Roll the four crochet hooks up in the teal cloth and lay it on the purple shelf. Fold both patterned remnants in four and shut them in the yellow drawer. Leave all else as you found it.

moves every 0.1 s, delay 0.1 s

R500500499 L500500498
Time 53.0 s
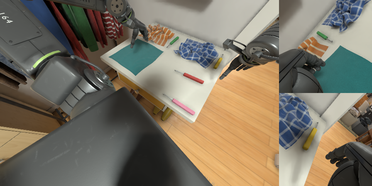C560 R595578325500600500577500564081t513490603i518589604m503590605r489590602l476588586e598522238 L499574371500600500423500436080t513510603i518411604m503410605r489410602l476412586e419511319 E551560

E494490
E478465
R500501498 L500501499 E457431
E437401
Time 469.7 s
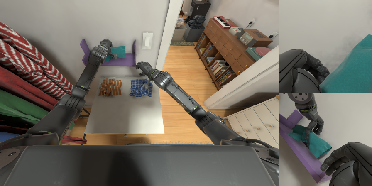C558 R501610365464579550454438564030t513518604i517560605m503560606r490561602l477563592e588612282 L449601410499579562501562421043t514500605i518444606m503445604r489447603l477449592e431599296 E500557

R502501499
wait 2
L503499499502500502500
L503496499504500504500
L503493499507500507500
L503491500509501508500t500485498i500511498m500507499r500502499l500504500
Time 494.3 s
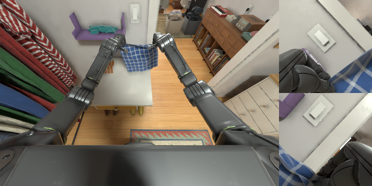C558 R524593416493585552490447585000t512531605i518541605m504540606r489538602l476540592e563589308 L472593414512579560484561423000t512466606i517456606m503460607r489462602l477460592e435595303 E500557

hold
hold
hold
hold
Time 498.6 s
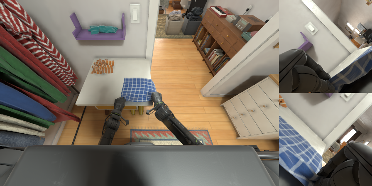C558 R524653341494588547490453588000t512531605i518541605m504540606r489538602l476540592e578626244 L473652333512571569488570430000t512466606i517456606m503460607r489462602l477460592e446626216 E500557

hold
hold
hold
hold
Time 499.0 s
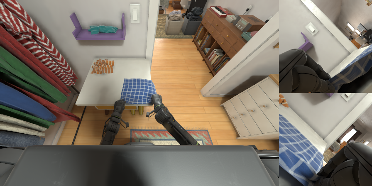C558 R524655339494588547490453588000t512531605i518541605m504540606r489538602l476540592e578626240 L472653330512571570488571430000t512466606i517456606m503460607r489462602l477460592e448624213 E500557

hold
hold
R500500499
R499499499 L499500499
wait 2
R499501500
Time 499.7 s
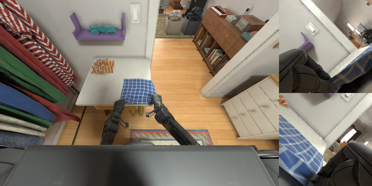C558 R524654339494588547490453588000t512531605i518541605m504540606r489538602l476540592e578626240 L472653330512571570488571430000t512466606i517456606m503460607r489462602l477460592e448624213 E500557

hold
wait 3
R500502497501500500500 L500504499501500500500
R500504495502500500500 L500507498
R500506493503500500500 L500511496502500499500
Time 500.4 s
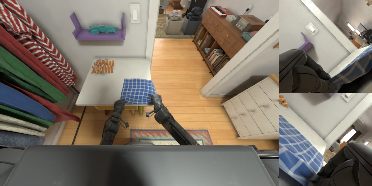C558 R524654338495588547490452587000t512531605i518541605m504540606r489538602l476540592e578626240 L472654330512570570488571431000t512466606i517456606m503460607r489462602l477460592e448624213 E500557

R499508492504500501500 L499513495502500499500
R499509491505500501500e497500487 L499515495503500499500
R499510490505500501500 L499515495503500500500
R499509491504500500500 L499513495
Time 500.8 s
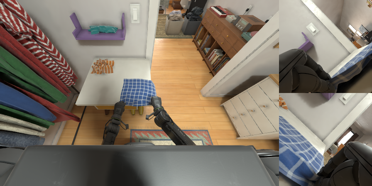C558 R523657336494586551490448585000t512531605i518541605m504540606r489538602l476540592e577626236 L472658329512568572489573432000t512466606i517456606m503460607r489462602l477460592e452624212 E500557

R499507493503500500500 L500511496502500500500
hold
R500503498
hold
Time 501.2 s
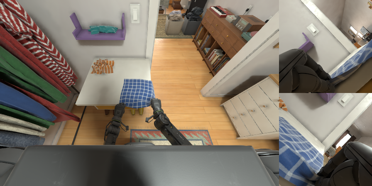C558 R523658334494584554490445583000t512531605i518541605m504540606r489538602l476540592e575626233 L472661328512567573489574434000t512466606i517456606m503460607r489462602l477460592e455624212 E500557

hold
hold
R500501499
Lt502482494
Rt501508497i500500499m500503499r499507501l498506501 Lt501490497i501504498m500499498r499494501l498495501
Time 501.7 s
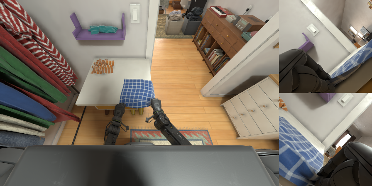C558 R523659334494584554490445583000t512531605i518541605m504540606r489538602l476540592e575626232 L472661328512567573489574434000t512466606i517456606m503460607r489462602l477460592e455624212 E500557

R500501498t501493499i500514502m499518501r499517501l498516502 Lt501507499i501489501m500488500r499486501l498484502e494500500
R500501497501500500500t501483499i500523500m500526501r499527501l500525500 L500502500501500500500t501518499i501482500m500478499r499476500l500479501
R500500496t501481500i500523500m500519500r501518500 Lt500521498i499482500m500480499r501483499
R500500496t500487500i500516498m500511498r502508499 L500502500501500500500t500515499i500488499m500487499r501492499l502491499
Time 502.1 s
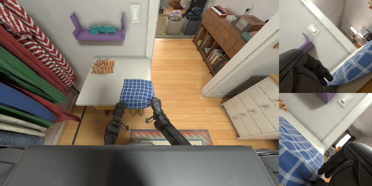C558 R523659334494584555490445583023t513522605i517555607m503559607r488559604l475559593e575626232 L472661328512566574489575435018t513475605i518444606m503445606r488444603l475443593e454624212 E500557

R500500496501500500500i500506499r501505498l502505499 L500502500501500500500r501495499l501494499e496501500
R501501496502500500500r500504499 Ll501496499e495501500
R500501496 L500502500501500500500
R500501496l500501500 L500502500
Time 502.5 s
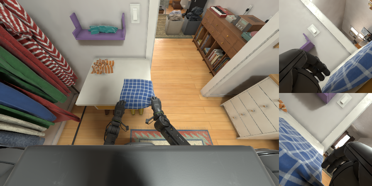C558 R523658333494583556490444582040t513513604i518566606m503566605r490566602l477567592e574626230 L472661328512566574489575435037t513485604i518436605m503436605r489437602l477435592e454624213 E500557

R500500496501500501500 L500502500502500499500e497500500
L500502500t500499500e496500500
R500501497 Le496500500
R500501498501500500500
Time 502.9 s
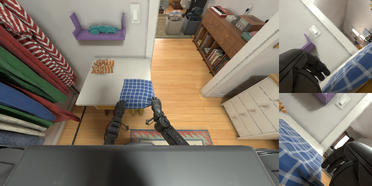C558 R523658332493582557491443582040t513513604i518565606m503566605r489566602l477568592e574626229 L472662328513564576489577437036t513485604i518436605m503436605r490436602l477434592e453624213 E500557

hold
hold
hold
R499503495502500500500 L500504499
R499505490505500501500 L498508499
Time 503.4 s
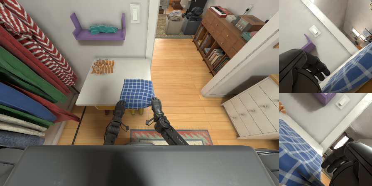C558 R523658331493582557491442581040t513513604i518565606m503566605r489566602l477568592e574626228 L472662328513564576489577437036t513485604i518436605m503436605r490436602l477434592e453625214 E500557

R498507484508501501500 L497512500e494502503
R497511481511501501500e482497473 L494514501e492502505
R495517484513500501500e489498485 L490512503e490502506
R495522490514500501500e502500504 L487509505e489502506
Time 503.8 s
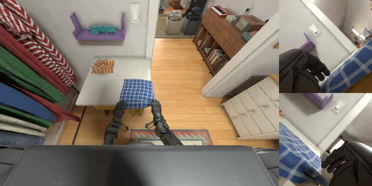C558 R523660327493577564492436576040t513513604i518565606m503566605r489566602l477568592e569625221 L471665329513564576489577437036t513485604i518436605m503436605r490436602l477434592e451625215 E500557

R495522496513499501500e508502515 L488506505e489502504
R496517499510499501500e509503517 L490504504
R498510500506499501500e505502511 L494503502i500501500
hold
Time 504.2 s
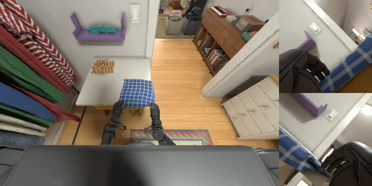C558 R521666325492566574493425566040t513513604i518565606m503566605r489566602l477568592e571626224 L467667330513564576489577437037t513485604i518435605m503436605r490436602l477434592e448626217 E500557

L499502500i499502500m500501500
Lm500502500
hold
Li500503499
